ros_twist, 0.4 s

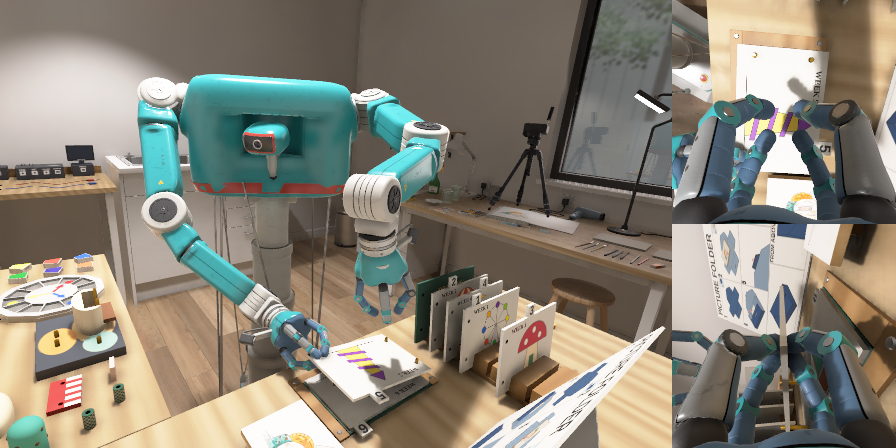R 534 69 61, 87 49 -4, -34 54 -77, 5, tips 0 -9 120, 9 0 120, 0 10 120, -9 0 120. L 542 182 155, -14 23 -96, 25 95 19, 25, tips 0 20 123, 20 0 123, 0 -19 123, -20 0 123. Base. Camera 1086 -28 477, -94 20 -29, 19 98 5

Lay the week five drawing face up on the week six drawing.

right_twist: {linear: {x: 0.001, y: 0.001, z: -0.028}, angular: {x: -0.01, y: 0.11, z: 0.01}}
right_gripper: {position: 0.000}
right_thumb: {thumb_x: 0.000, thumb_y: -0.025, thumb_z: 0.016}
right_index: {index_x: 0.045, index_y: -0.005, index_z: 0.040}
right_middle: {middle_x: 0.003, middle_y: 0.047, middle_z: 0.045}
right_ring: {ring_x: -0.045, ring_y: -0.005, ring_z: 0.043}
left_twist: {linear: {x: -0.033, y: 0.138, z: 0.055}, angular: {x: -0.72, y: 0.03, z: 0.00}}
left_gripper: {position: 0.030}
left_thumb: {thumb_x: 0.000, thumb_y: 0.006, thumb_z: 0.000}
left_index: {index_x: 0.006, index_y: 0.000, index_z: 0.003}
left_middle: {middle_x: 0.000, middle_y: -0.008, middle_z: 0.000}
left_ring: {ring_x: -0.006, ring_y: 0.000, ring_z: 0.000}
cmd_vel: {linear: {x: 0.000, y: 0.000}, angular: {z: 0.000}}
